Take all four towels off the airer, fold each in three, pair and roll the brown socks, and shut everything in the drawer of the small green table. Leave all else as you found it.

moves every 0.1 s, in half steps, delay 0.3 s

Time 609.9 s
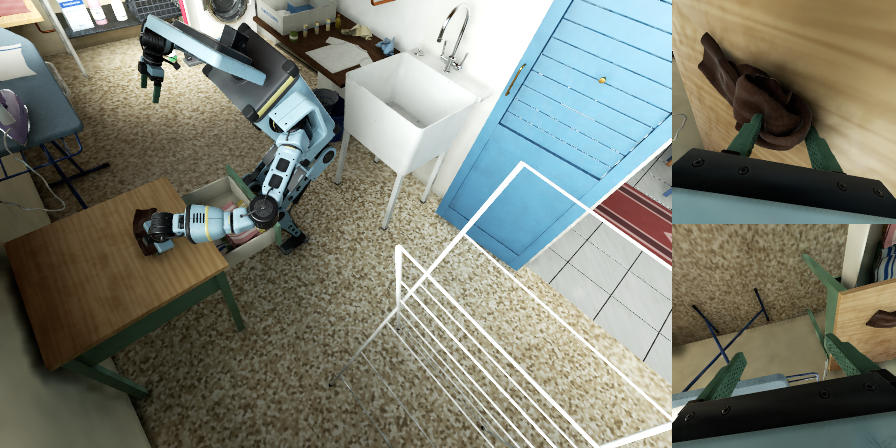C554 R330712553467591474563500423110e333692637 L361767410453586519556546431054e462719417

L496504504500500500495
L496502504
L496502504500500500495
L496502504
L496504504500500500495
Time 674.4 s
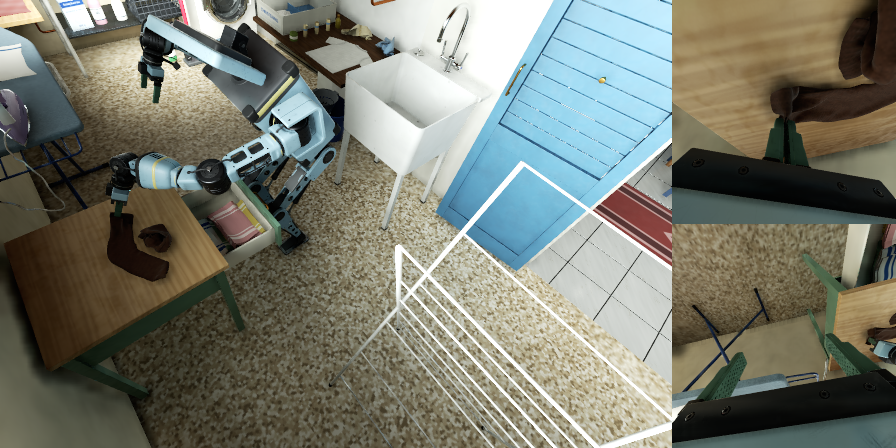C554 R330712553467591474563500423110e333692637 L321761437466587464530474408004e417711446

L495514507500502498500
L498512502
L498512504
L498508504
hold
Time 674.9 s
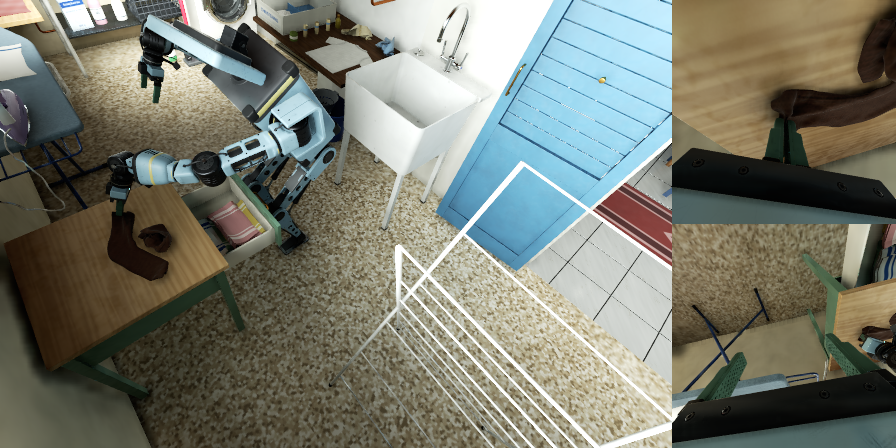C554 R330712553467591474563500423110e333692637 L319767442472588463525469408004e411712455

hold
hold
L500500500500500500510
L500500500500500500511
hold
L500500500498500500508
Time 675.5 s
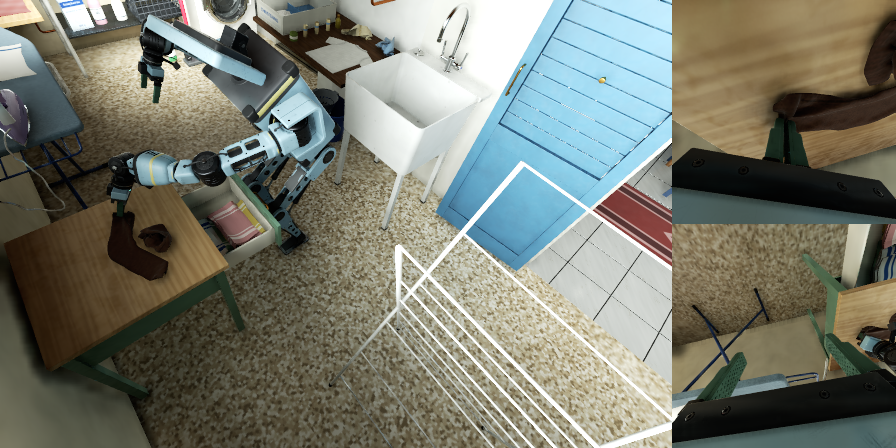C554 R330712553467591474563500423110e333692637 L319768442472588463525470408004e411713456

hold
L498498500500500500507
hold
L500496500
L500486502
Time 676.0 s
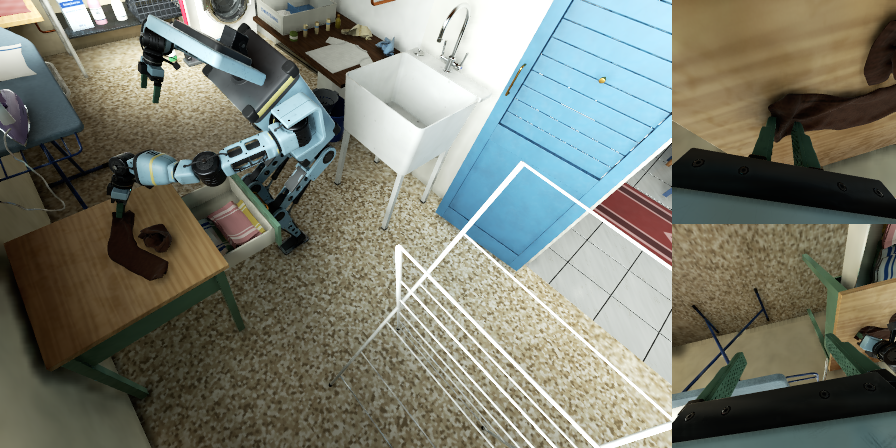C554 R330712553467591474563500423110e333692637 L319768442471588462525469408023e411713456

L498472504
L499466506
L498466504500500500503
L497468506e500474496
L499468506e498476496
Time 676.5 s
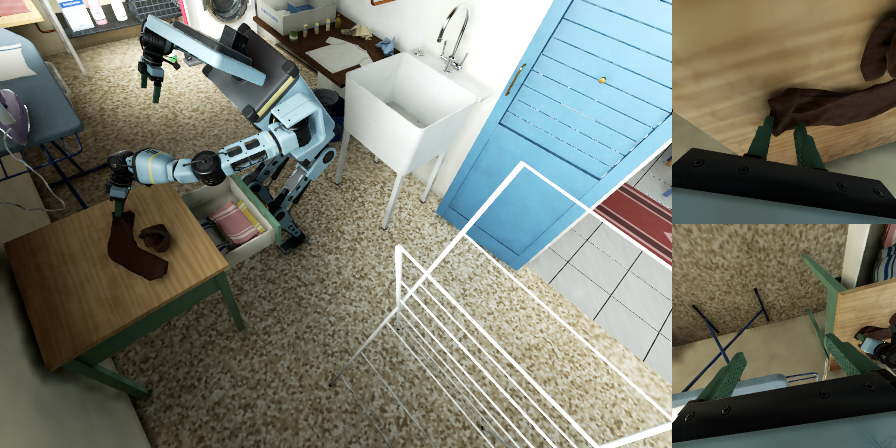C554 R330712553467591474563500423110e333692637 L318765443471588463525469408030e411711455

L499466506
L499468506
L498480504
hold
hold
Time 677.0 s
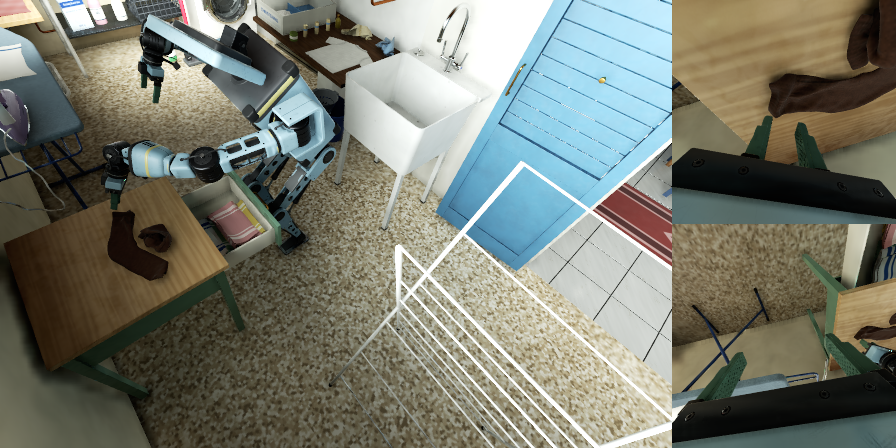C554 R330712553467591474563500423110e333692637 L318756444471588463525469408033e410706454

L500500500
hold
L508500495504494500500
L521504488512484497500
L530506483518476496500
L534506482520472496500
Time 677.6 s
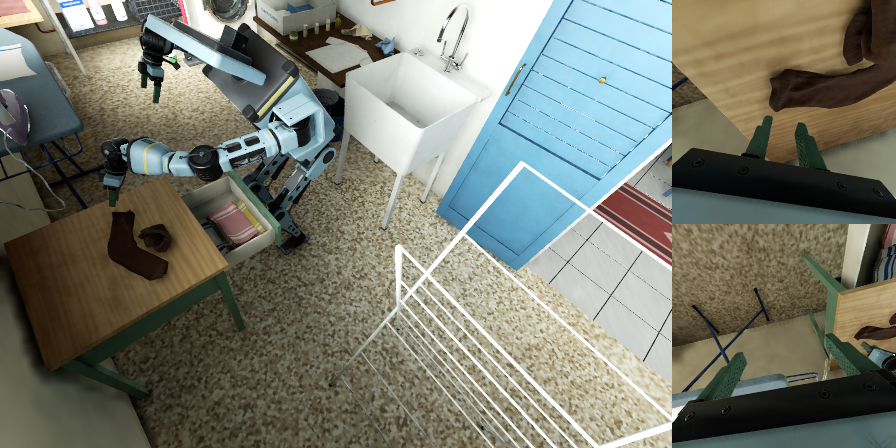C554 R330712553467591474563500423110e333692637 L318753445471588463525469408033e410705454

L534504482519472494500
L534504482519474494500
L534504482520474496500
L533506485520474496500
L533506485519474494500
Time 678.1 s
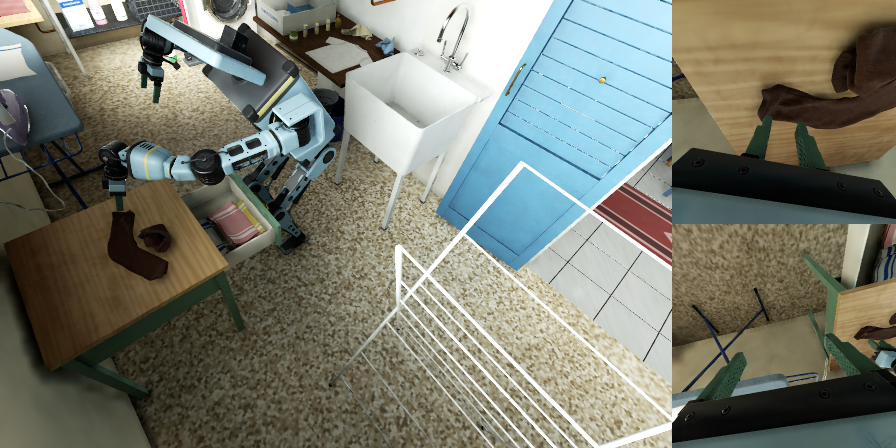C554 R330712553467591473563500423110e333692637 L325754441482594471543481412033e412706451

L533504485517474494500
L533504485518472496500
L533504485520472496500
L527510485516480496500
L517520490508492497500
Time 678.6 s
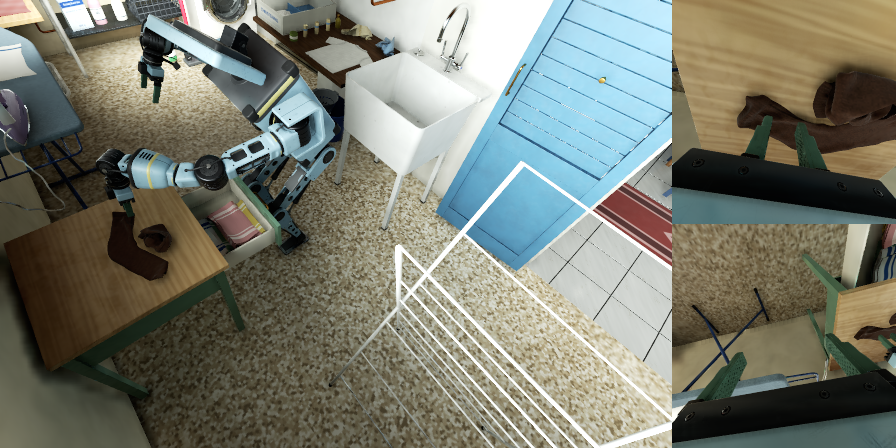C554 R330712553467591473563500423110e333692637 L334756437491599485563494422033e416707445

L512528495
L510528497
L510528497
L510528495e509510493
L509522493e511506491
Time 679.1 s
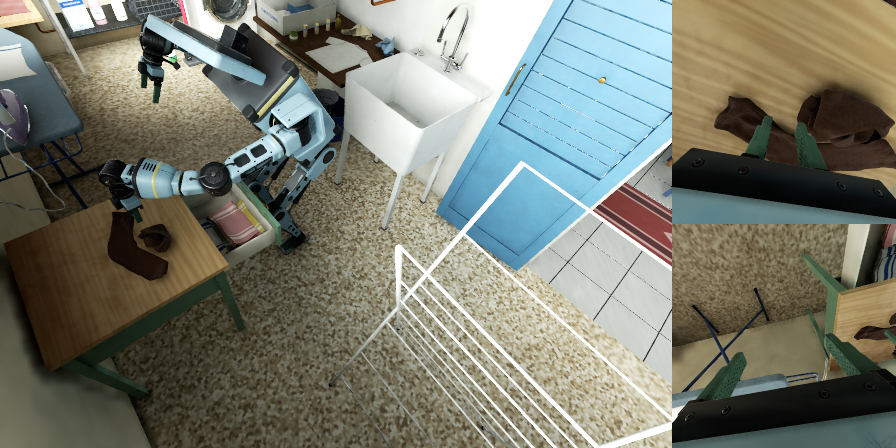C554 R330712553467591474563500423110e333692637 L340760433495600495573500432033e420710442

L511510491
L513504489
L513502487
L513502489
L513502489
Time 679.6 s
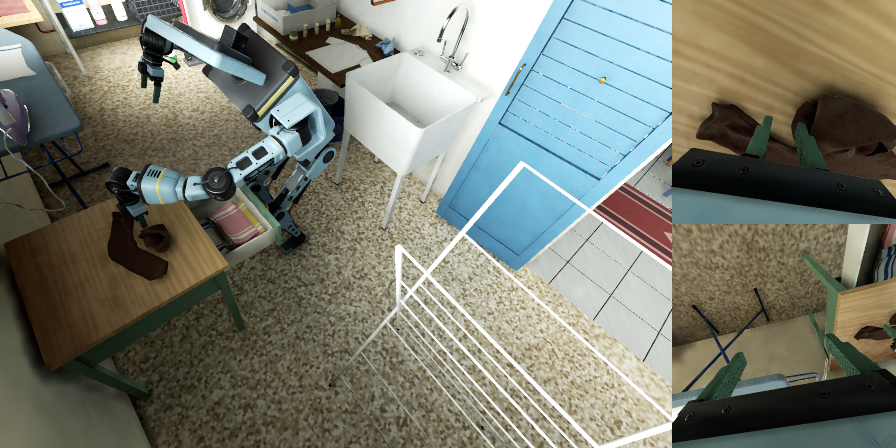C554 R330712553467591474563500423110e333692637 L343766432495600495573500432033e423713439

L513502489
L513502489
L511500489
L513500487
L513502489
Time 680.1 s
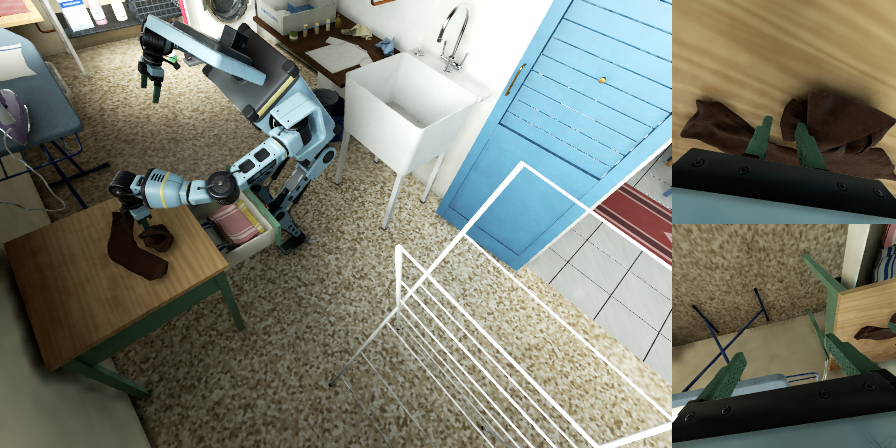C554 R330712553467591473563500423110e333692637 L347766429495600495573500432033e426715436

L513502489
L509502491
L504500496
hold
L500500500
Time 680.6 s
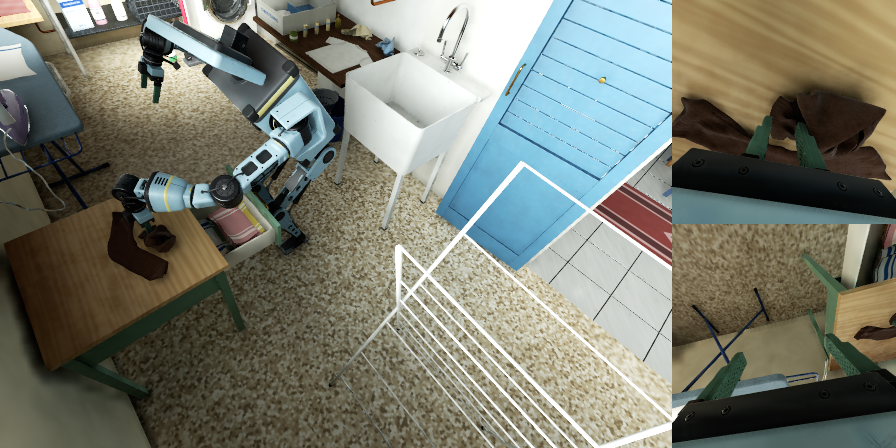C554 R330712553467591474563500423110e333692637 L350767425495600495573500432033e430715433

hold
L500500500500498500500
L496500500498496498500
L494502503498496498497
L494502503498498498500
L496502500498498498500
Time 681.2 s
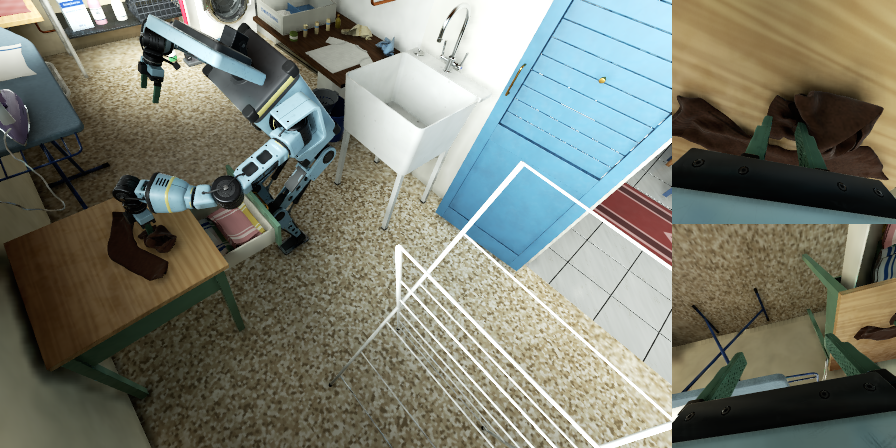C554 R330712553467591474563500423110e333692637 L351767425495600495574500433033e430716433

L496500500498496498500
L496500502
L498500502500498498500
hold
hold
